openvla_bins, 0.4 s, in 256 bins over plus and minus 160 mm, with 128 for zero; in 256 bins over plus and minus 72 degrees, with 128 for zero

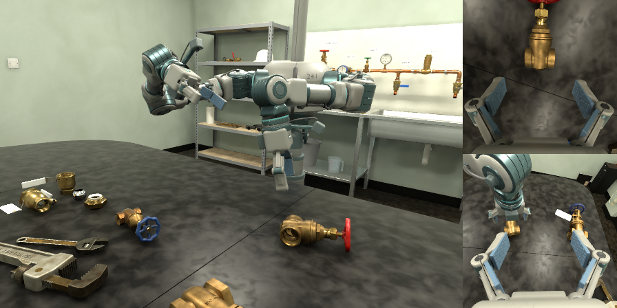R -47 -120 713, 68 59 -44, -54 -1 -84, 90. L 132 68 731, 20 96 19, -32 25 -91, 96. Base. Camera 396, 3 -97 -25

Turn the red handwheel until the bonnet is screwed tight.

done
